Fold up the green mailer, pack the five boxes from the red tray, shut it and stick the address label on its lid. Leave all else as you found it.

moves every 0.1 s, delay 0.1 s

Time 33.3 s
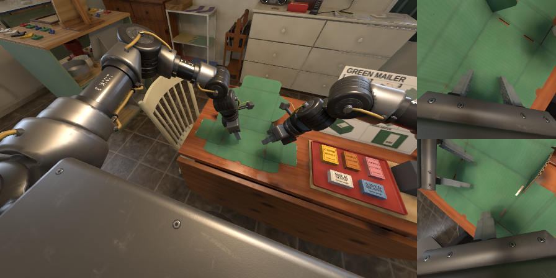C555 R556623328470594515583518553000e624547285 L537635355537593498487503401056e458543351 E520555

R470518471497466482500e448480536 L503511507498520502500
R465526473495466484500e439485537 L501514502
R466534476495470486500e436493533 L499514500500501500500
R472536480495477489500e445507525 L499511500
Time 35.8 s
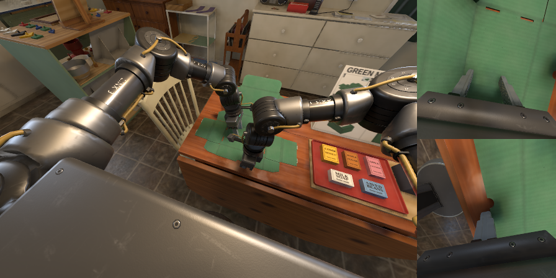C555 R539642314499600497535504594000e593546304 L539640359532594488464500407055e464545351 E520555

R504501509
R504500510501500500500
R504497509503500499500
R503494508506500498500
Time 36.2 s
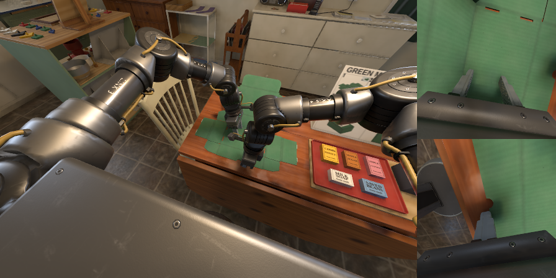C555 R539641314499600496535504594000e593545304 L539640359532594488465501406055e464545351 E520555

R502490508509500497500
R502487510511500496500
R503485511513500496500
R503484513514500496500e490480501
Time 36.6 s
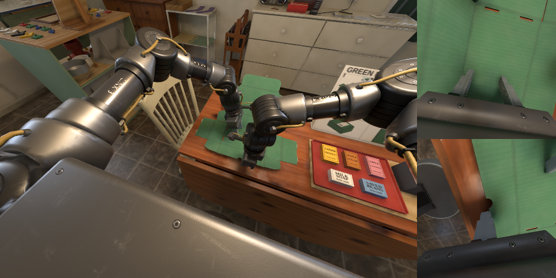C554 R540636316504599510534490593000e591540304 L539640359532594488465501406055e464546351 E520555

R504486516514500496500e485475501
R505488517513501495500e481473501
R504492516512501496500e482481501
R501501507511500496500
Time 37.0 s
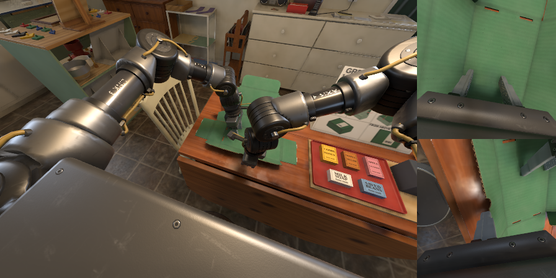C554 R542632320510596526534472590000e585532305 L539641359532594488465501406055e464546351 E520555

R498510498510499497500
R496515493509499497500
R496514492508500498500
R495513490507500498500e461506504
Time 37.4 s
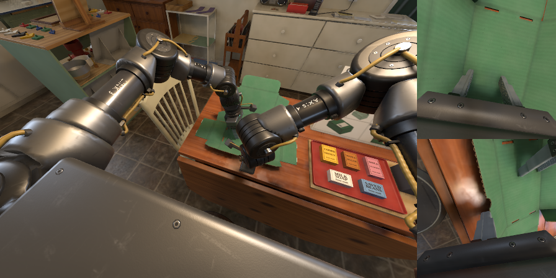C555 R540636316514591538532459585000e574535307 L539641359532594488465500406055e464546351 E520555

R495513488506500497500e454501503
R498511493506500497500e463504502
R501510500505500498500e477508501
R505506509504500499500
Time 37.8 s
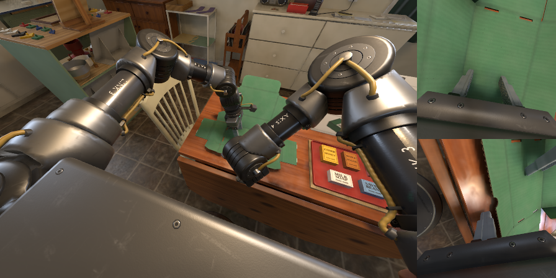C555 R539641313517587546530451581000e560537308 L539641359533594488465500406055e464546351 E520555

R507500516504500499500
R507493519503500499500
R506488518502500499500
R507484521502500499500
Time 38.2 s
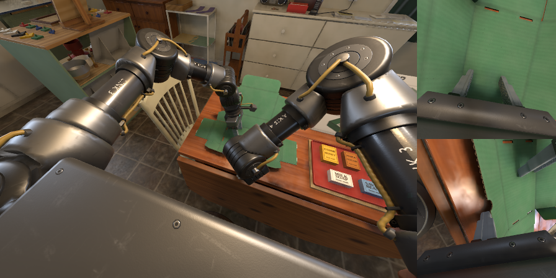C555 R541638319519585550529447579000e562535308 L539641359532594488465501406055e464546351 E520555

R509484524
R510486526
R511490527
R511497527503500499500
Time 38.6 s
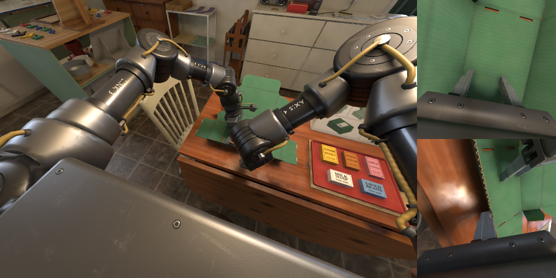C555 R544632327519584551529446579000e571530306 L539641359532594488465500406055e464546351 E520555

R510502526506500498500
R510507523508500497500
R509509519507500497500
R506504500499500500500
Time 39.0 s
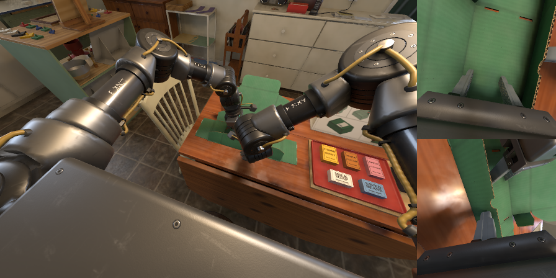C555 R547633336521578559527438574000e571533307 L539641359533594488465500406055e464546351 E520555

R504497480490501504500
R508496468486501506500
R513499466485500506500
R520502467484499507500
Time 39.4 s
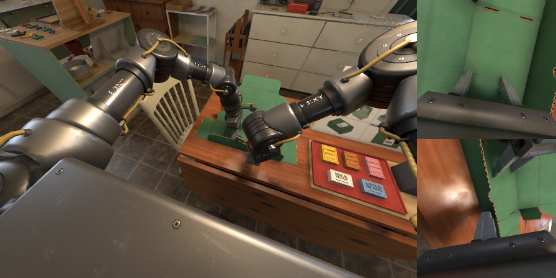C555 R550632325516588545531452582000e582529304 L539641359533594488465500406055e464546351 E520555

R525503468485499509500
R529505470486499510500
R531506473487499511500
R531509481488498512500
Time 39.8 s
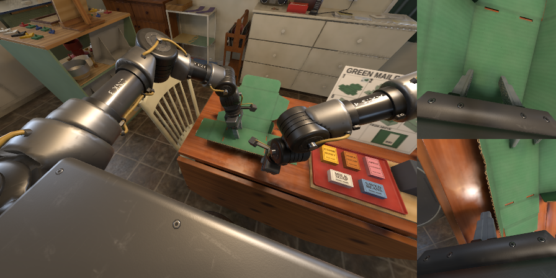C555 R561633312503596527535474590000e609531294 L539641359532594488465500406055e464546351 E520555

R529512490490498512500
R519509497494499508500
hold
R500501502
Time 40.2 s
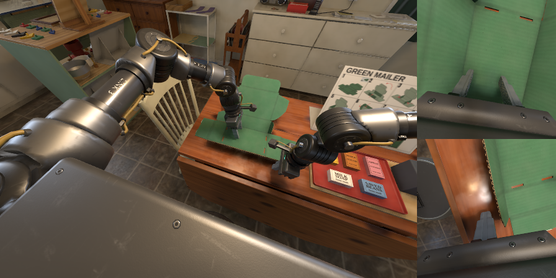C555 R568636309491598518535486593000e625536284 L539641359532594488465500406055e463546351 E520555

hold
hold
hold
R508504516494499502500
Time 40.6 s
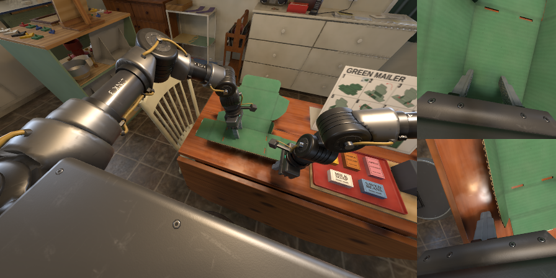C555 R569636309492598518535486593000e625536284 L539641359532594488465500406055e464546351 E520555

R515505531490499503500e500500500
R516500538490499503500
R514497539492500502500
R504500538495500502500
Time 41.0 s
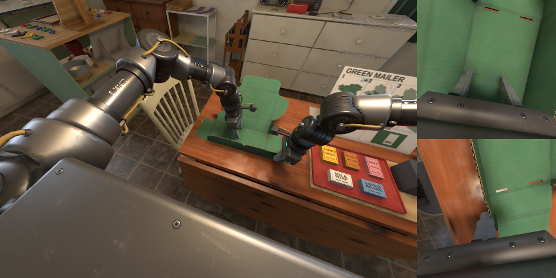C555 R574635322487599505534499594000e624535285 L539641359533594488465501406055e464546351 E520555

R493500539
R480499532
R472500523
R468504512e474502517
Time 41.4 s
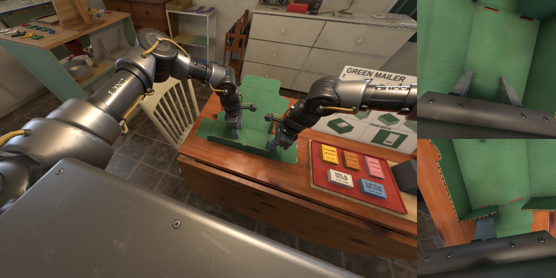C555 R567634334487599504534501594000e614536293 L539641359532594488465500406055e464546351 E520555

R467508503e475502515
R471510495e484506510
R478511490e491508506
R487508491
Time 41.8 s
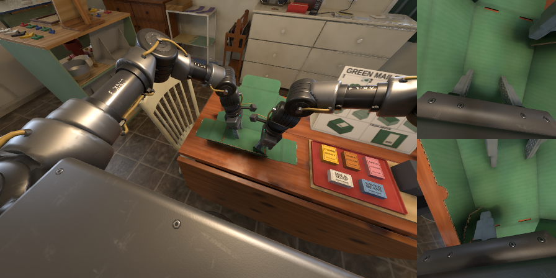C555 R555638333487599504534500594000e606538297 L539641359532594488465500406055e464546351 E520555

R495503496 L500512498
R503485507499500498500 L500499498
R509466517498500496500 L499484500500500500500
R513455518498500495500 L494469503499497499500
